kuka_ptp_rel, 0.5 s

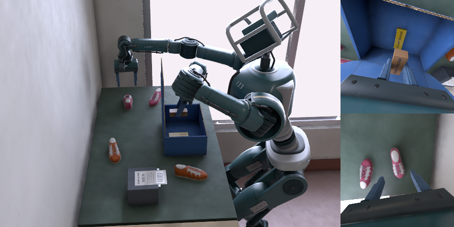R joints 96 17 -90 31 -89 96 -91, 645 -244 113, 0 -1 -100, 96 26 0, 71. L joints 124 15 -104 121 -84 79 -68, 365 21 138, 36 8 -93, -17 98 1, 29. Torso joints 262. Base. Camera 210 1481 1073, 11 -83 -54, -99 -13 0

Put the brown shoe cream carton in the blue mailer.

R: PTP_REL {A1 -3.35, A2 1.16, A3 -0.33, A4 2.75, A5 -0.50, A6 -3.42, A7 1.53}
L: PTP_REL {A1 -3.09, A2 -1.02, A3 -2.92, A4 0.82, A5 -4.78, A6 -2.37, A7 2.51}
L: GRIP(0.0)
